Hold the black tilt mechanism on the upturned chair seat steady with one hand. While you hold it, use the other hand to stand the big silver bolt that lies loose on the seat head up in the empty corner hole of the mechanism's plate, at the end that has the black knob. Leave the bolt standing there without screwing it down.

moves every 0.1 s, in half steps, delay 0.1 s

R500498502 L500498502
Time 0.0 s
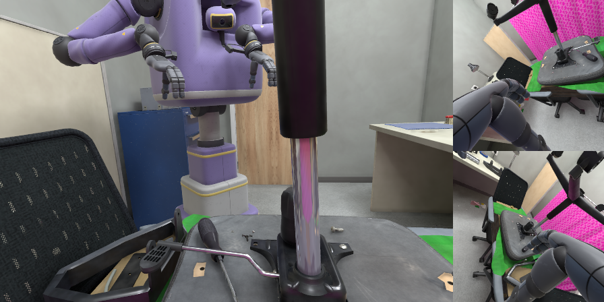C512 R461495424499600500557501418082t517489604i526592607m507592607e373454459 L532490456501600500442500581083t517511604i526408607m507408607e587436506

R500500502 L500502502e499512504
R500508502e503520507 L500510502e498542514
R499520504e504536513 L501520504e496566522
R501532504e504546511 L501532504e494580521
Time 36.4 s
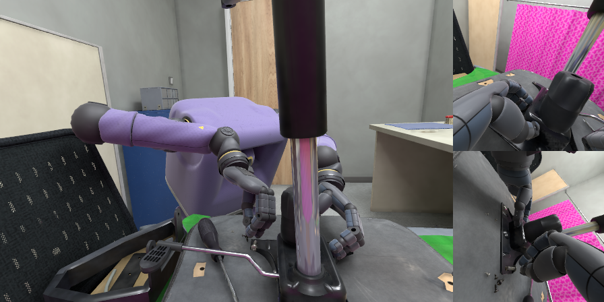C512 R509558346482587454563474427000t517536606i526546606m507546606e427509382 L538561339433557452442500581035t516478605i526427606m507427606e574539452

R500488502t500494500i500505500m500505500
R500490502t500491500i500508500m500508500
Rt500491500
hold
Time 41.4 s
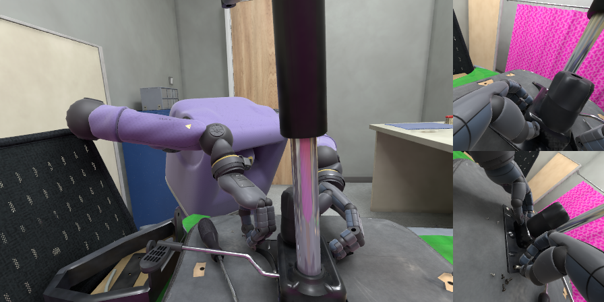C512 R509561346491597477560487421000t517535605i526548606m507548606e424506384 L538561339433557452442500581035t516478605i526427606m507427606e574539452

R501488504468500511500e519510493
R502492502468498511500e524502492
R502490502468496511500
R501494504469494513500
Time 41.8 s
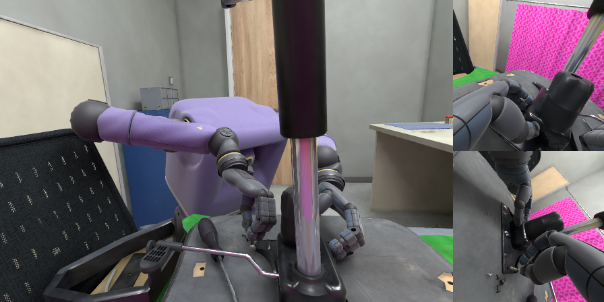C512 R509559346482586452563473427000t517536605i526548606m507548606e428507382 L538561339433557452442500581035t516478605i526427606m507427606e574539452

R499496504472494512500e517510493
R502494502472494510500e514522490
R502496502476496508500
R502498500483498505500
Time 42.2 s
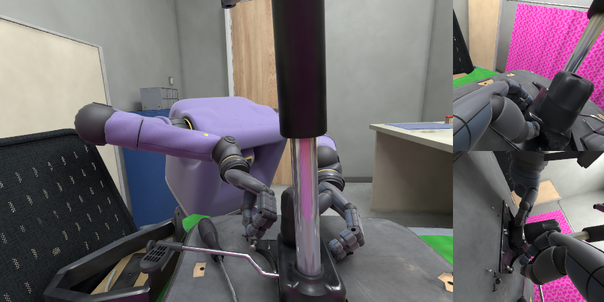C512 R509558346478574437568465435000t517536605i526548606m507548606e429509381 L538561339433557452442500581035t516478605i526427606m507427606e574538452

R500494502491498503500
hold
R500498502
hold
R500498502498500500500
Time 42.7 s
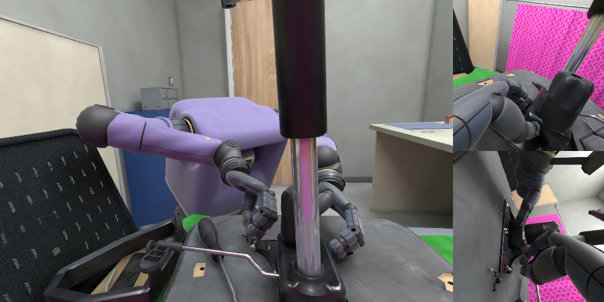C512 R509558345477570433569463438000t517536605i526548606m507548606e430510381 L538561339433557452442500581035t516478605i526427606m507427606e574539452

hold
hold
R500496500513506494500
R498496500526510488500t500498500i500501500m500502500
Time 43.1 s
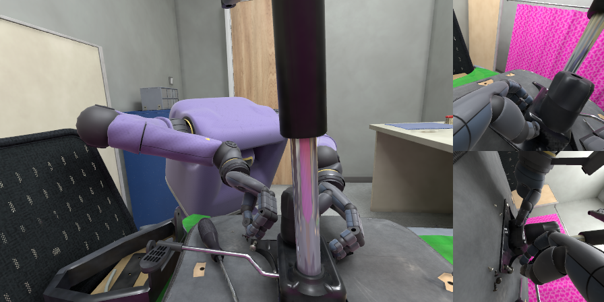C512 R509558345477573435568464436000t517536605i526548606m507548606e430510381 L538561339433557452442500581035t516478605i526427606m507427606e574539452

R498496500531512487500t500494500i500504500m500504500
R498496498531512487500t500491500i500506500m500506500
R498496498529512487500
R496498497529512485500
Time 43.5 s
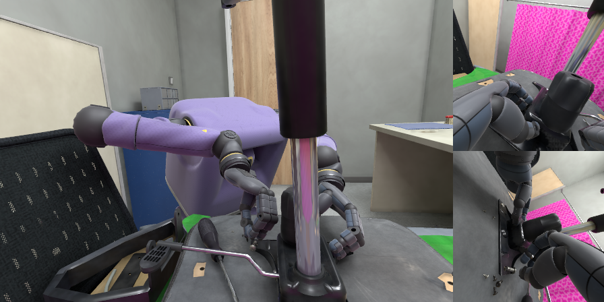C512 R509559345480586453559472424007t517530605i526552606m507552606e428510381 L538561339433557452442500581035t516478605i526427606m507427606e574539452

R496498497531512485500e493496503
R498498500531510487500
R498498500529510487500
R496500497529512487500
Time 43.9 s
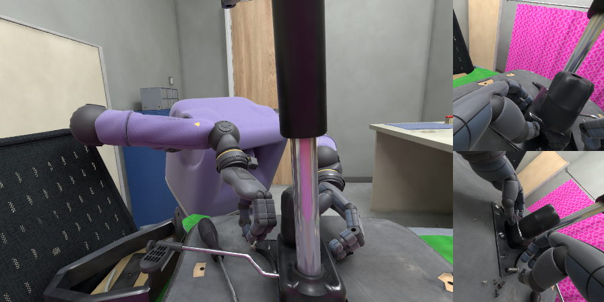C512 R508559345488596475550484415011t517527605i526554606m507554606e426510382 L538561339433557452442500581035t516478605i526427606m507427606e574539452

R496498497526510488500
R498498500522508489500
hold
R500498502504502499500
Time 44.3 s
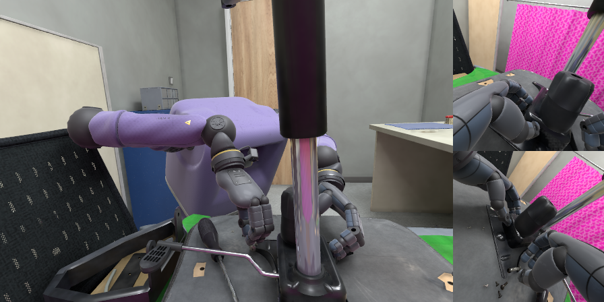C512 R508559345496600493543495410011t517527605i526554606m507554606e424511383 L538561339434557452442500581035t516478605i526427606m507427606e574539452

R500498502
hold
hold
R501506504
R501512508
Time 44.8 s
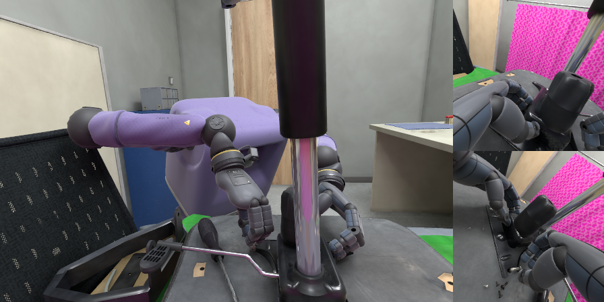C512 R508560345495600494542496409011t517527605i526554606m507554606e424511382 L538561339433557452442500581035t516478605i526427606m507427606e574539452

R501514506
R499510504
R500506502
R500504502
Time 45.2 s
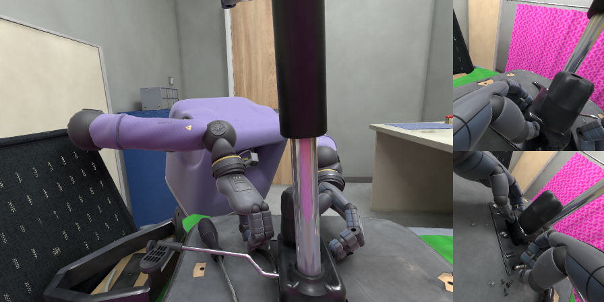C512 R508563346495600494542496409011t517527605i526554606m507554606e424512382 L538561339433557452442500581035t516478605i526427606m507427606e574539452

hold
hold
hold
R500498502t500503500i500496500m500496500
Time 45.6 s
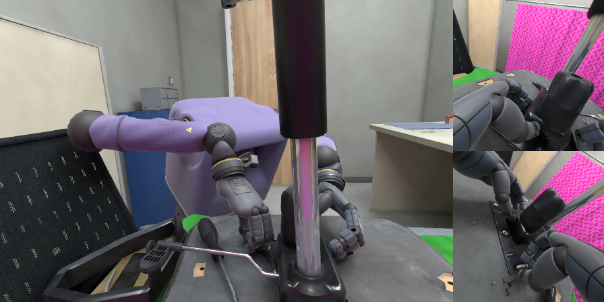C512 R508564346495600494542496409011t517527605i526554606m507554606e424513382 L538561339433557452442500581035t516478605i526427606m507427606e574539452

R500500502500502498500
R500500502502504498500i500501500m500496500
R500498502502504498500t500503501m500495500
R500500502502502498500m500495500
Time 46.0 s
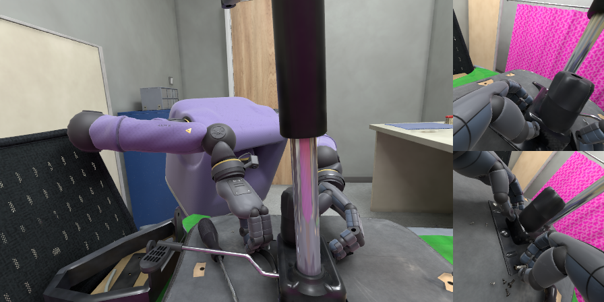C512 R508564345496600494541496409007t517529605i526552607m507552607e424513382 L538561339434557452442500581035t516478605i526427606m507427606e574539452

R500500502502502498500t500503500
Rt500505500m500495500
Rt500506500
R500500502502500500500
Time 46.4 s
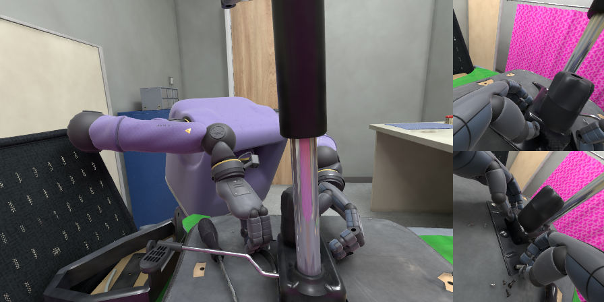C512 R508564345497600496539497408004t517532606i526552607m507552607e424513382 L538561339433557452442500581035t516478605i526427606m507427606e574539452

Rt500502499i500498499m500499499
Rt500502498m500498499
hold
hold
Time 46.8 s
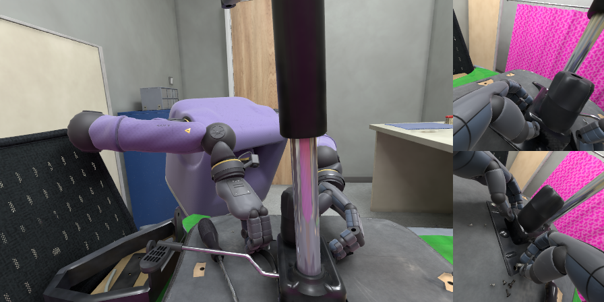C512 R508564345497600497539498408002t516534606i526552607m507552607e424513382 L538561339433557452442500581035t516478605i526427606m507427606e574539452

hold
hold
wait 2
R499498504500504500500
R497498506502508498500
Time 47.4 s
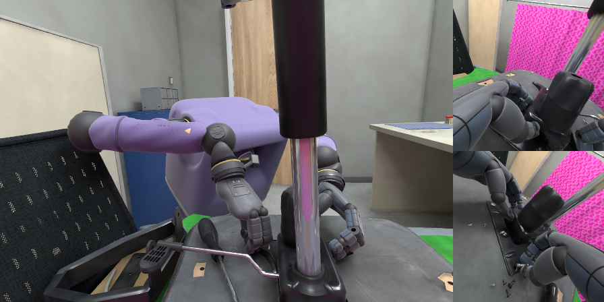C512 R508564345497600497539498408002t516534605i526552606m507552606e424513382 L538561339433557452442500581035t516478605i526427606m507427606e574539452

R493496507502512498500
R490496511502514498500
R490496513500516500500t501501500e508490499
R490496513500516500500i500497499
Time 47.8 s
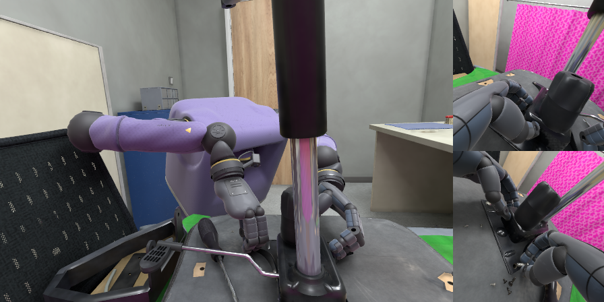C512 R507564346498600498531499405002t516535605i526552607m507552607e424513382 L538561339433557452442500581035t516478605i526427606m507427606e574539452

R488498512500520502500
R488498510500522500500
R491498507500520500500
R489498502502518500500
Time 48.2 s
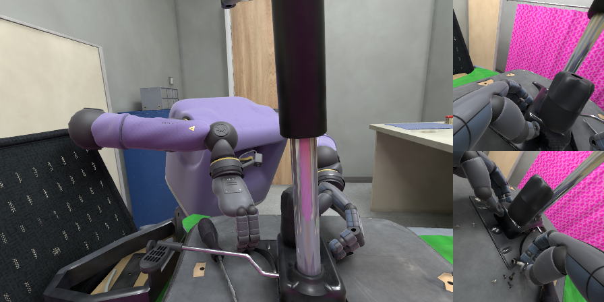C512 R504564347498600498517498401002t517536605i526553607m507553607e425512382 L538561339433557452442500581035t516478605i526427606m507427606e574538452

R492498497500516500500
R493498493500514500500t500501500
Ri500499500
R498498500
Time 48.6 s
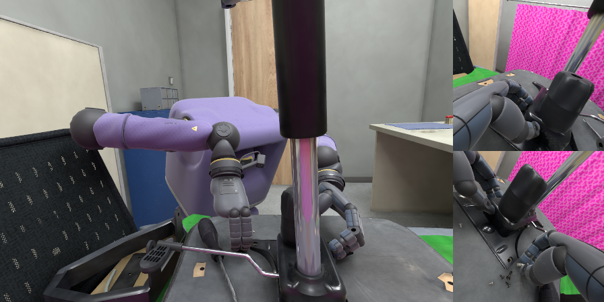C512 R502564347498600499504499400000t517535605i526551606m507551606e426512382 L538561339433557452442500581035t516478605i526427606m507427606e574538452

hold
hold
R500498502500502500500
hold
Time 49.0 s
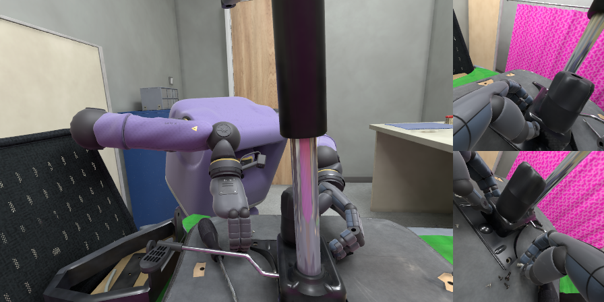C512 R502564346498600499504499400000t517535605i526550606m507550606e426512382 L538561339433557452442500581035t516478605i526427606m507427606e574538452

R500494502
R500490502
R500486502498498502500
R502484502493494505500
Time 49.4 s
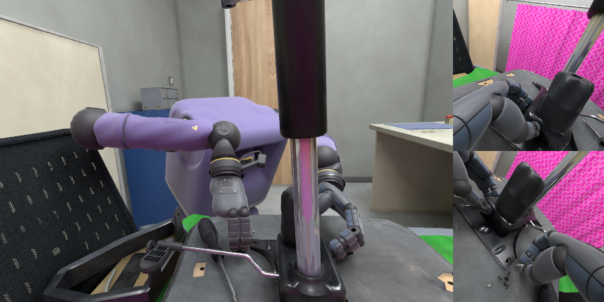C512 R502564347498600499503499400000t517535605i526550606m507550606e426511382 L538561339433557452442500581035t516478605i526427606m507427606e574538452

R504484503488488510500
R503484505484484513500
R505486505479480515500
R507488505475478516500
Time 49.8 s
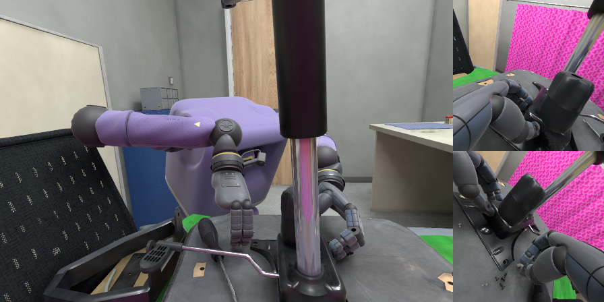C512 R503561346492599491511492401000t517535605i526550606m507550606e427510382 L538561339433557452442500581035t516478605i526427606m507427606e574538452

R509492506475478518500e517490497
R509492506477478518500e514486498
R510492504477478518500
R510496504475478518500
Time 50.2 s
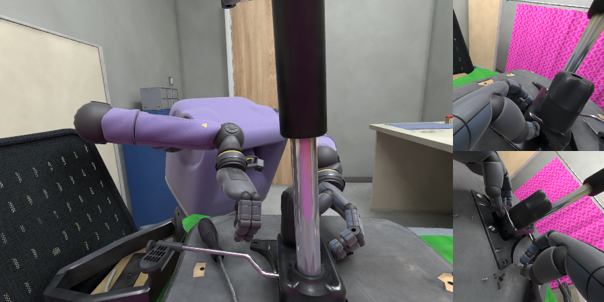C512 R504559346481593469532476408000t517535605i526550606m507550606e430508381 L538561339434557452442500581035t516478605i526427606m507427606e574538452

R510500504475478516500
R509498506477478516500
R509498506477478518500
R509500506477478518500
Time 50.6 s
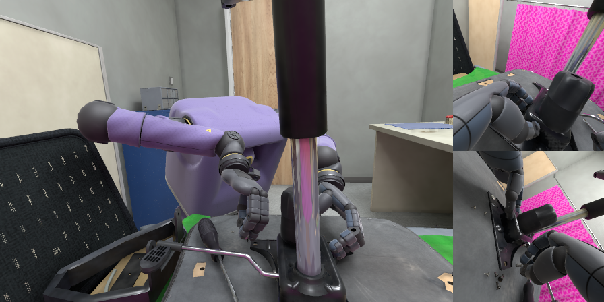C512 R506559346476584452548467419000t517535605i526550606m507550606e431508381 L538561339434557452442500581035t516478605i526427606m507427606e574538452

R509502506479478515500
R507504505482482513500e501516494
R504502503484486512500e503522494
R504502503486488510500
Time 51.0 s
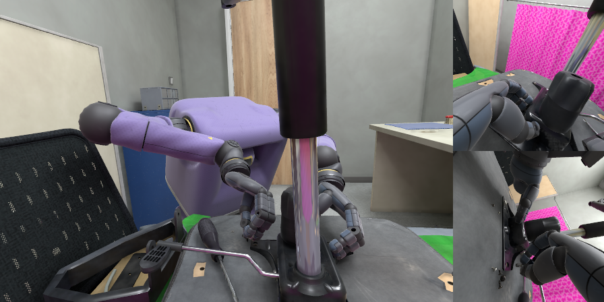C512 R508559347475572435564462433000t517535605i526550606m507550606e432510380 L538561339434557452442500581035t516478605i526427606m507427606e574538452

R501498504491492505500
R501498504495496503500
Re503516496
hold
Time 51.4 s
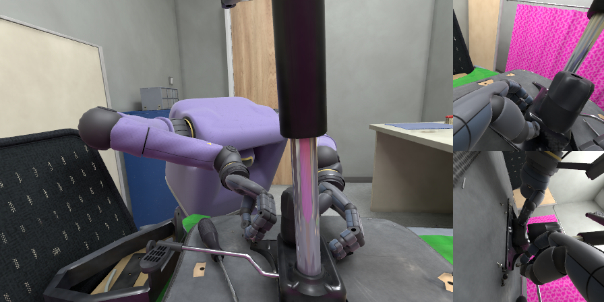C512 R509560347476566429570461440000t517535605i526550606m507550606e432512380 L538561339434557452442500581035t516478605i526427606m507427606e574539452

hold
hold
hold
R498496500511500496500
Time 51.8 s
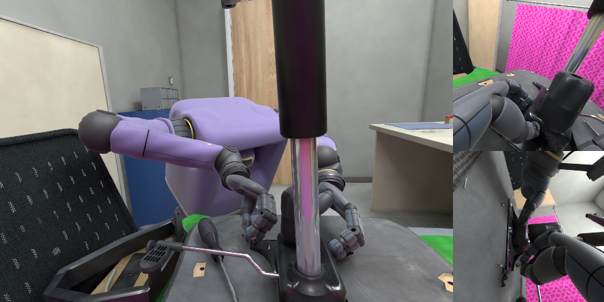C512 R509560347476566429570461440000t517535605i526550606m507550606e431513380 L538561339434557452442500581035t516478605i526427606m507427606e575539452

R497496495519500493500
R497494495524500492500
R499494496521500493500
R500494498513500496500
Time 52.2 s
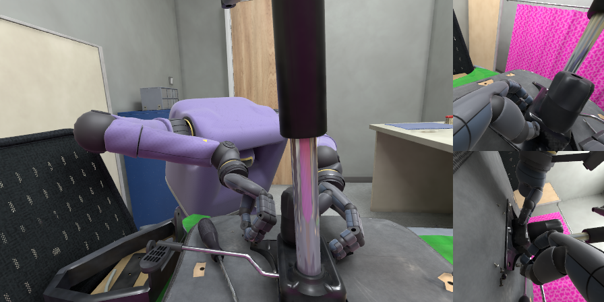C512 R508560346479575437568466436000t517535605i526550606m507550606e428513381 L538561339434557452442500581035t516478605i526427606m507427606e575539452

R500498500506500499500
R500498502
hold
hold
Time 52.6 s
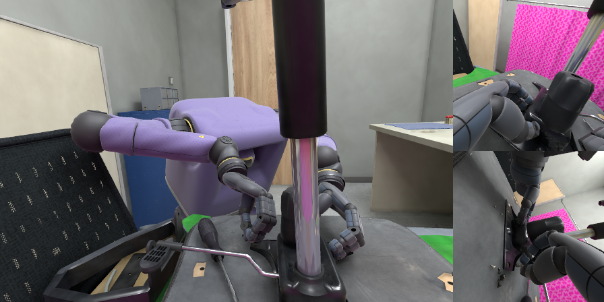C512 R508560346480579443568469433000t517535605i526550606m507550606e426513381 L538561339433557452442500581035t516478605i526427606m507427606e575539452

R501496504485500504500
R503496509474500508500
R504500511470500509500
R502500511472500508500
